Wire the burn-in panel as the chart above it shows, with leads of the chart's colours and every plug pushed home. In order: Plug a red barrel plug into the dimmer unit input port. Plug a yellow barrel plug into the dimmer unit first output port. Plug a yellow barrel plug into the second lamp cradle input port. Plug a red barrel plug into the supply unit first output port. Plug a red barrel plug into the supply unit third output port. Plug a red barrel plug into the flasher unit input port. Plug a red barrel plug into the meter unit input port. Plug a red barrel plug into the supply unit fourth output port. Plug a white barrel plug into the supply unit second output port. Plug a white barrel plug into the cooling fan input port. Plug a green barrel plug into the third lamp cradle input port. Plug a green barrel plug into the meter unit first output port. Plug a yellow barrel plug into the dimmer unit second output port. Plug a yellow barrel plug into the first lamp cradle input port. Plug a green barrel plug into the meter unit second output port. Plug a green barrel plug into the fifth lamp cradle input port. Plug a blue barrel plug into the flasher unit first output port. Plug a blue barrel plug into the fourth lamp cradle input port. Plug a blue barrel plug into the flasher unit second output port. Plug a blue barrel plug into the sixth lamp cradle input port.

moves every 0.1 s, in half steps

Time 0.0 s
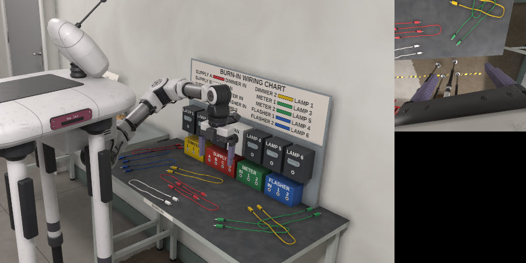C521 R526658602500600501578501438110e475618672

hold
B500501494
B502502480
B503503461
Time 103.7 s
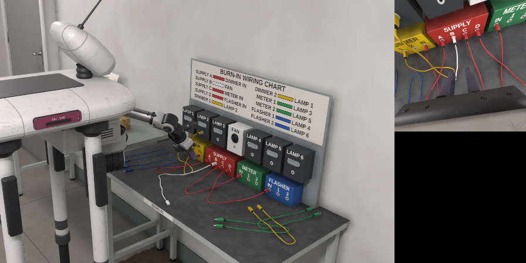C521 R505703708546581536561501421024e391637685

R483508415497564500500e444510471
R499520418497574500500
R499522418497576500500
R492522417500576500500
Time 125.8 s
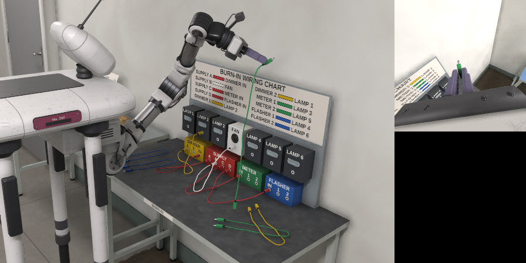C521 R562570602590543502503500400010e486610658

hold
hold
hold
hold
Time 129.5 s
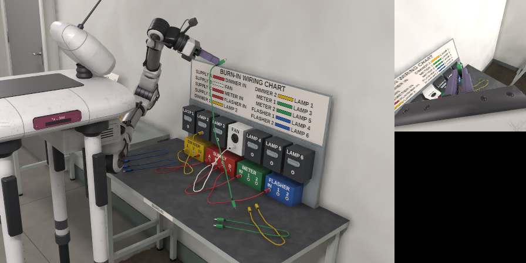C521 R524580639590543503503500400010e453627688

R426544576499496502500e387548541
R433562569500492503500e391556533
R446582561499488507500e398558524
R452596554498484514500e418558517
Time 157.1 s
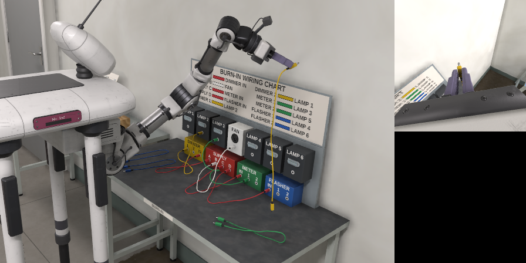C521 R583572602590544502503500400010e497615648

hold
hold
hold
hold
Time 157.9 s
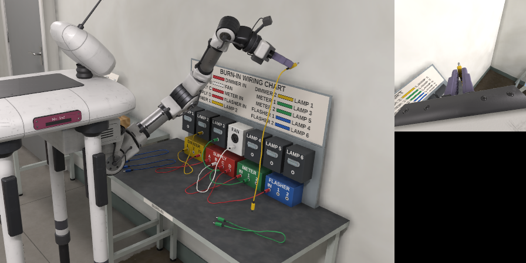C521 R583572602590544502503500400010e497615648

hold
hold
hold
hold
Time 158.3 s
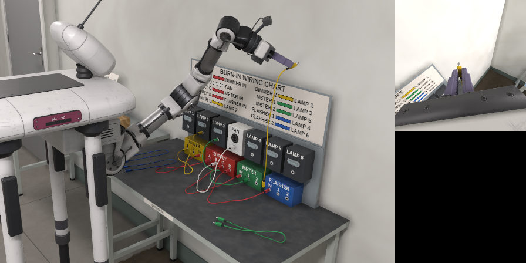C521 R583572602590544502503500400010e497615648

hold
hold
hold
hold
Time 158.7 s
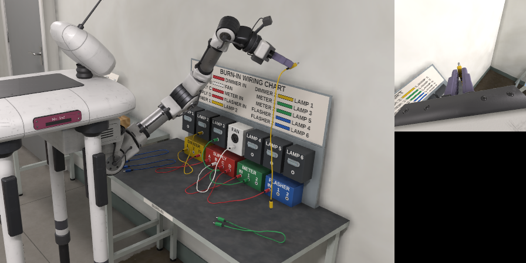C521 R583572602590544502503500400010e497615648

hold
hold
hold
hold
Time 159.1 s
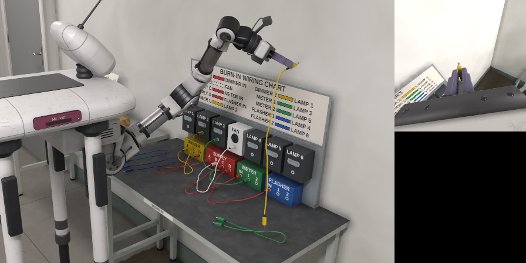C521 R583572602590544502503500400010e497615648

hold
hold
hold
hold
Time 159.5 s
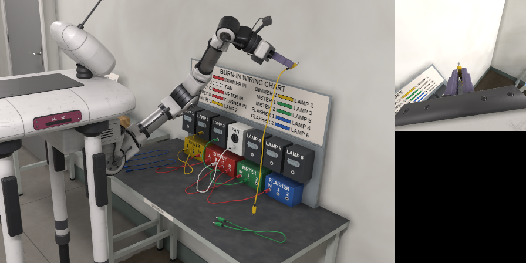C521 R583572602590544502503500400010e497615648

hold
hold
hold
hold
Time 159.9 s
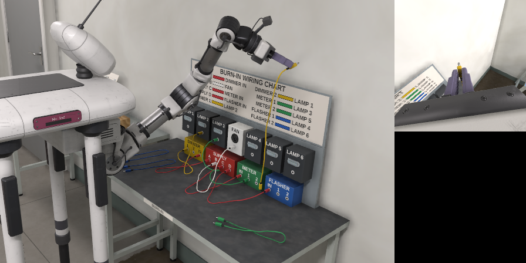C521 R583572602590544502503500400010e497615648

hold
hold
hold
hold
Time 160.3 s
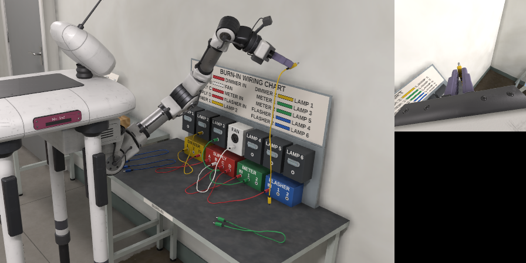C521 R583572602590544502503500400010e497615648

hold
hold
hold
hold
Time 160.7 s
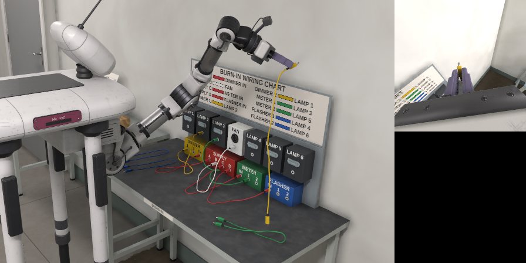C521 R583572602590544502503500400010e497615648

hold
hold
hold
hold
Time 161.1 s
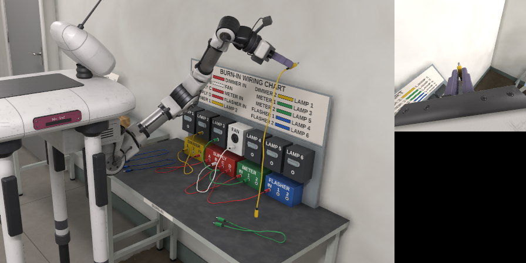C521 R583572602590544502503500400010e497615648

hold
hold
hold
hold
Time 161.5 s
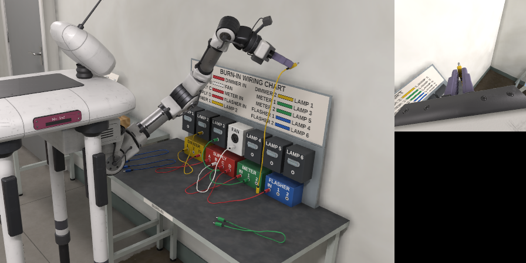C521 R583572602590544502503500400010e497615648

hold
hold
hold
hold
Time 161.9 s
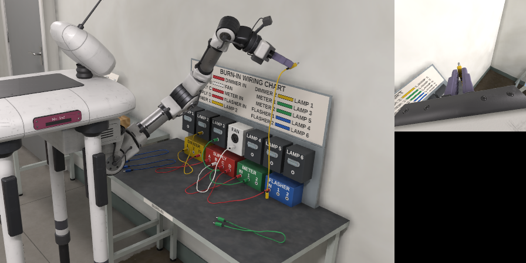C521 R583572602590544502503500400010e497615648

hold
hold
hold
hold
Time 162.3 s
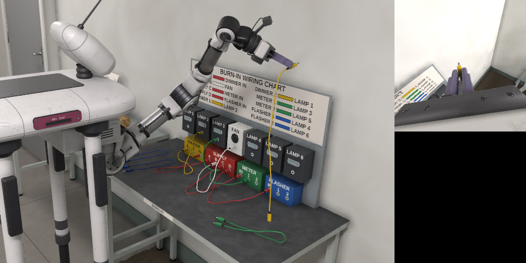C521 R583572602590544502503500400010e497615648

hold
hold
hold
hold
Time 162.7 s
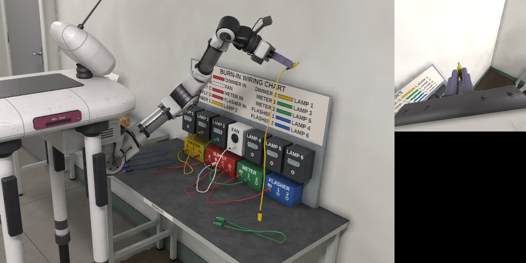C521 R583572602590544502503500400010e497615648

hold
hold
hold
hold
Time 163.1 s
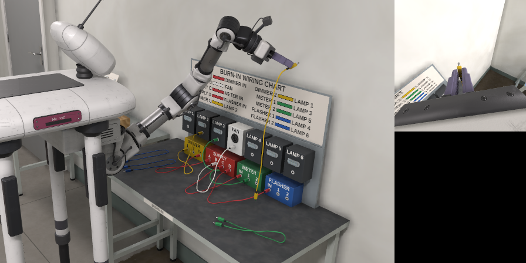C521 R583572602590544502503500400010e497615648

hold
hold
hold
hold
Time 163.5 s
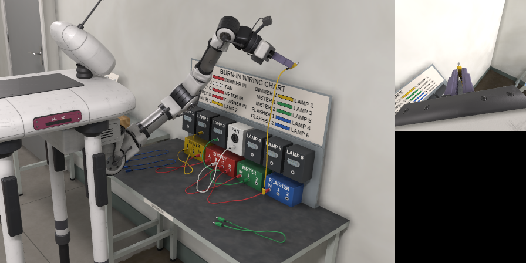C521 R583572602590544502503500400010e497615648

hold
hold
hold
hold
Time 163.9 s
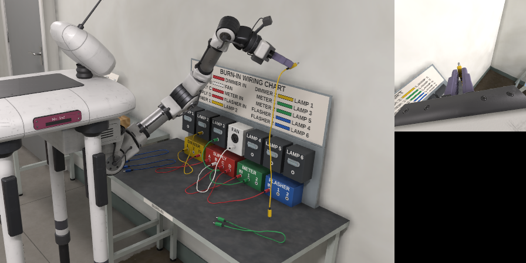C521 R583572602590544502503500400010e497615648

hold
hold
hold
hold
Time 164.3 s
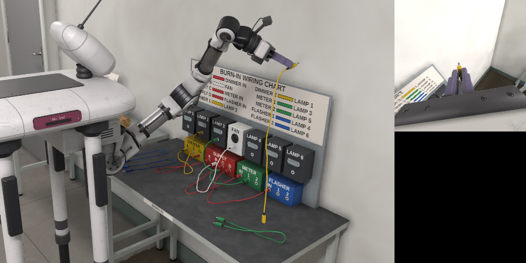C521 R583572602590544502503500400010e497615648

hold
hold
hold
hold
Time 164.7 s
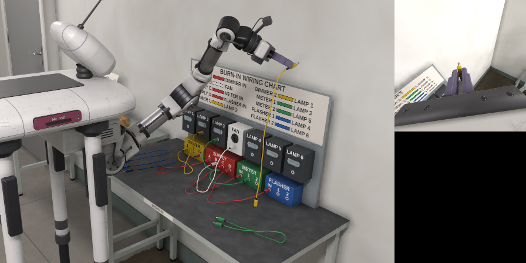C521 R583572602590544502503500400010e497615648

hold
hold
hold
hold
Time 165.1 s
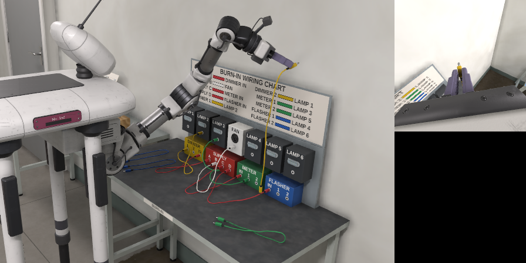C521 R583572602590544502503500400010e497615648

hold
hold
hold
hold
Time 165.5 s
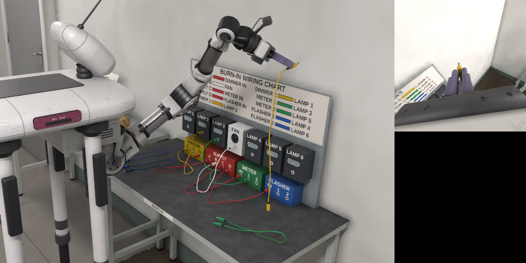C521 R583572602590544502503500400010e497615648

hold
hold
hold
hold
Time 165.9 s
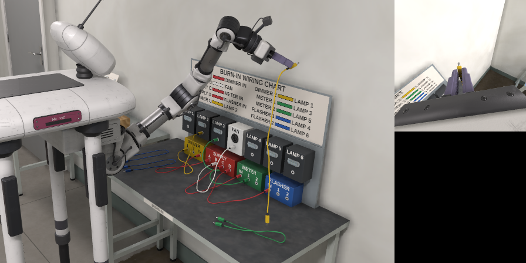C521 R583572602590544502503500400010e497615648

hold
hold
hold
hold
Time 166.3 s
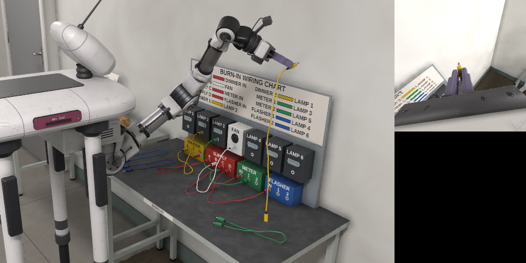C521 R583572602590544502503500400010e497615648

hold
hold
hold
hold
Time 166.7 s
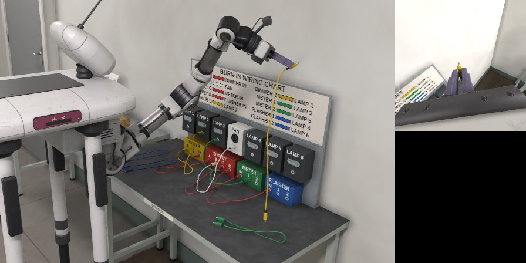C521 R583572602590544502503500400010e497615648

hold
hold
hold
hold
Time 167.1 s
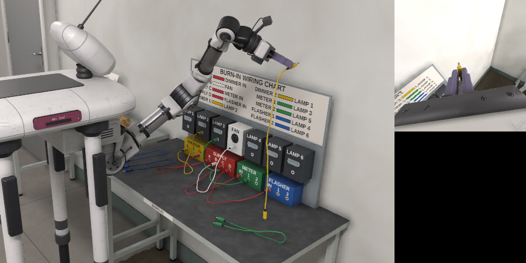C521 R583572602590544502503500400010e497615648

hold
hold
hold
hold
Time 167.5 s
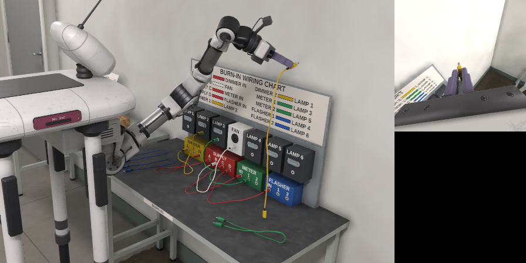C521 R583572602590544502503500400010e497615648

hold
hold
hold
hold
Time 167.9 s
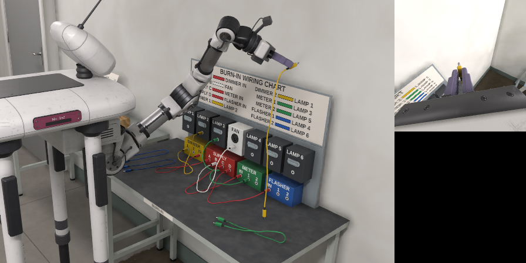C521 R583572602590544502503500400010e497615648

hold
hold
hold
hold
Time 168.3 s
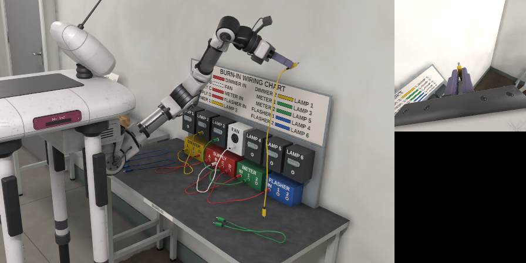C521 R583572602590544502503500400010e497615648

hold
hold
hold
hold
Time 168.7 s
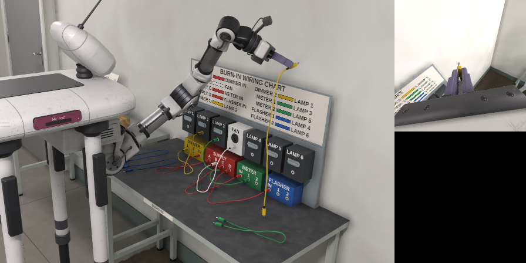C521 R583572602590544502503500400010e497615648

hold
hold
hold
hold
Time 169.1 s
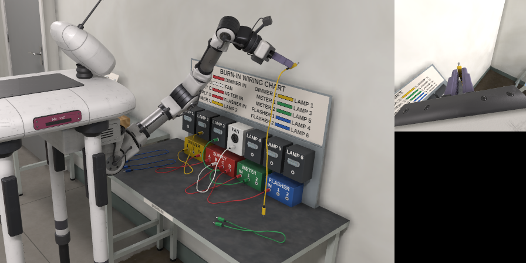C521 R583572602590544502503500400010e497615648

hold
hold
hold
hold
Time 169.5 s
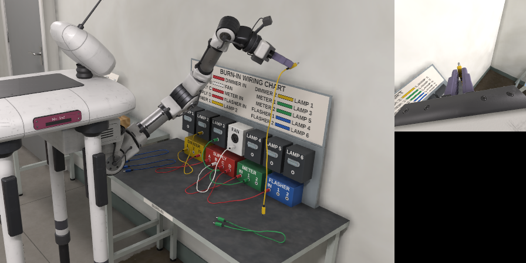C521 R583572602590544502503500400010e497615648

hold
hold
hold
hold
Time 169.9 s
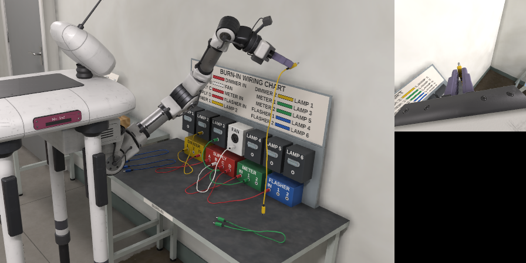C521 R583572602590544502503500400010e497615648

hold
hold
hold
hold
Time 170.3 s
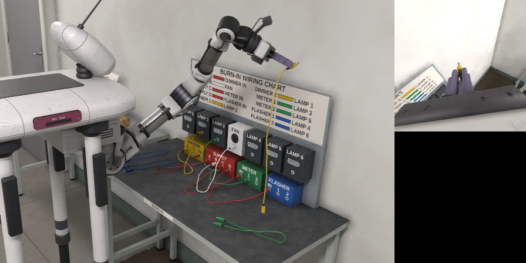C521 R583572602590544502503500400010e497615648

hold
hold
hold
hold
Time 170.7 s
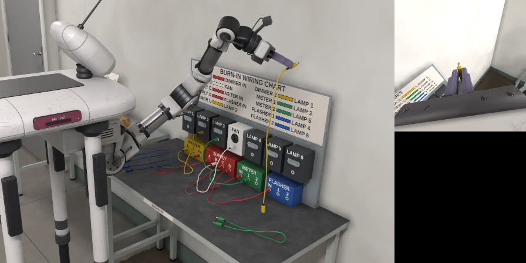C521 R583572602590544502503500400010e497615648

hold
hold
hold
hold
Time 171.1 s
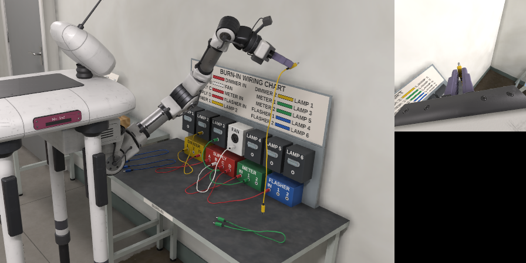C521 R583572602590544502503500400010e497615648

hold
hold
hold
hold
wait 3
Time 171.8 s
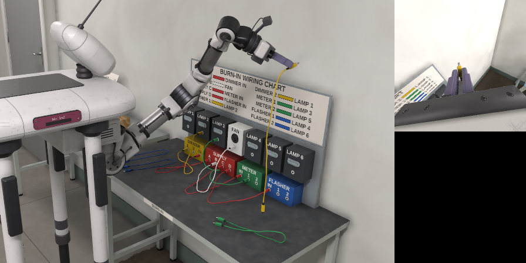C521 R583572602590544502503500400010e497615648

hold
R480504517
R459506533
R446508546
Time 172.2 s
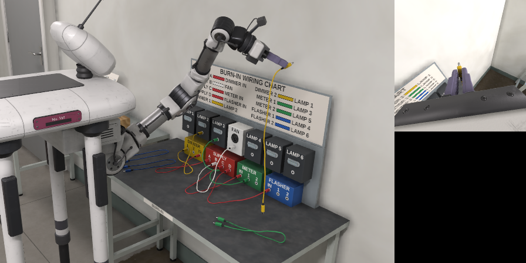C521 R578573606590543502503500400010e496617651

R447508544
R448510543
R447510544e471516546
R436510554
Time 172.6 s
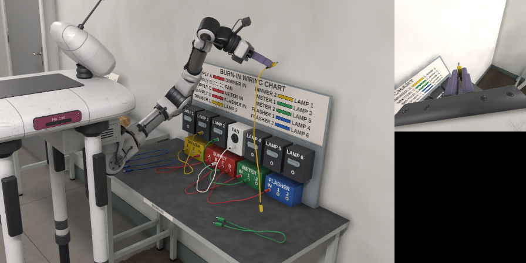C521 R567575615590543502503500400010e491620661

R424512562
R411514571
R402516582e426526579
R395516587e390512587
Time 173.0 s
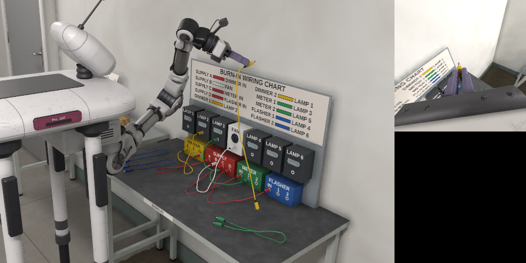C521 R549577629590543503503500400010e482626674

R391518589e368510585
R392518587e374520572
R395518587e373526560
R395516587e376532550
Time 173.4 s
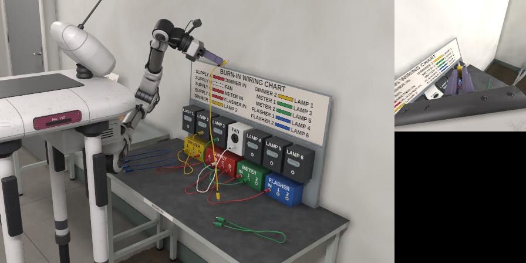C521 R527581647590543503503500400010e456630689

R394518586e376536539
R395520587e370540529
R398528587e381550523
R408548584500494503500e392562516
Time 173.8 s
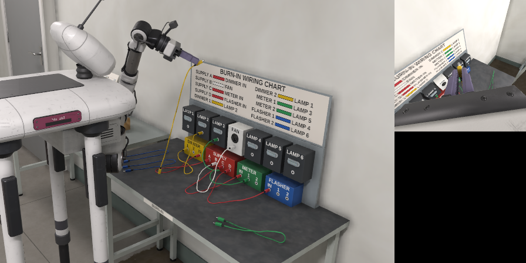C521 R506586664590543503503500400010e431638695

R420574579499490507500e391570508
R432598574498486514500e402574501
R438606571497484519500e397564489
R440612567498482521500e402566483
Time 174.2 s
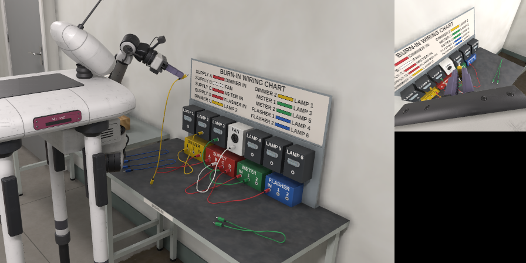C521 R492605678585551511514500401010e410653696

R440614567498482521500e392556469
R440614567498482521500
R440612567496482520500e413556461
R443614567495482522500e417552456
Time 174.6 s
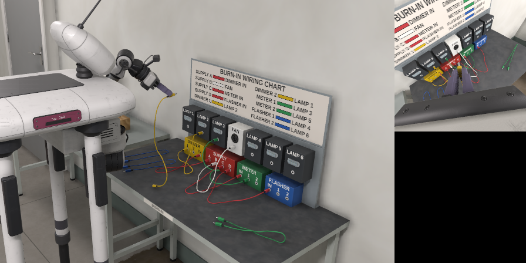C521 R480628692575563520526500403010e392666690

R443614567495482522500e430552456
R450614568493484520500e437544454
R460618569493482520500e447540458
R473620569492482522500e466538469
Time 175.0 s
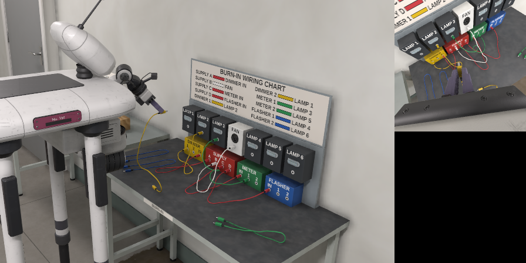C521 R471652705563574525537500407010e378676680

R484622568493482520500e491546482
R489622569493482518500e497552485
R490622568495482512500e498560480
R490620568498482506500e502566476
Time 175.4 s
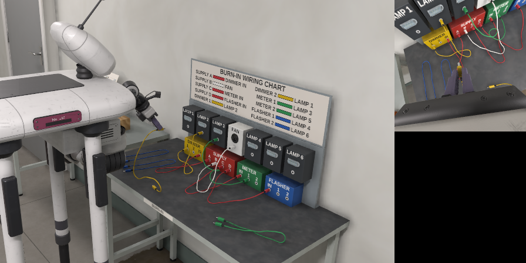C521 R468676719552581528548500412010e376687676

R494620569500482503500e505570473
R507616572500482500500e514564480
R526612572500482500500e526554494
R546604576500482500500e549554507
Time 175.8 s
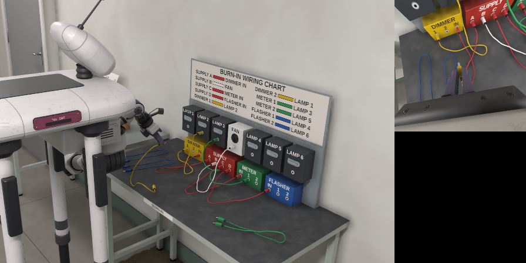C521 R471700733547582533558499419010e379699672

R562596576502482501500e564546517
R573588578502484501500e569532527
R579578577503488500500e568516531
R580560576501492498500e568502537
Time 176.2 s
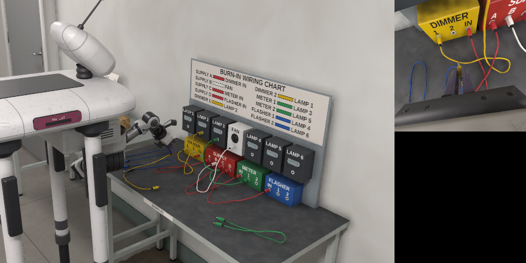C521 R485717749544582537565500424010e392706677

R577542567e566490537
R563522553
R546512539
R526502522
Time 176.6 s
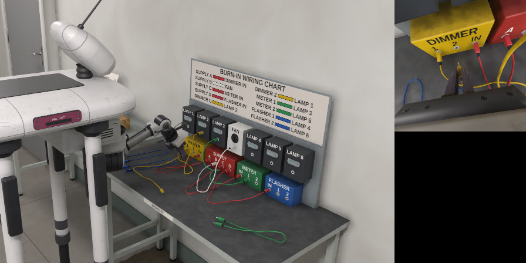C521 R496722759544582538566499425010e403704684

R511498509
hold
hold
hold
Re489486504
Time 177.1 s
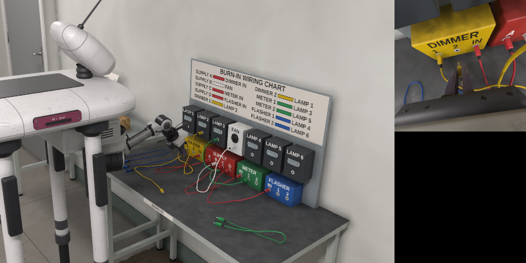C521 R496722759544581538566500425010e404704684

Re474458512
Re466440516
R499498502500498500500e465426517
Re469424515
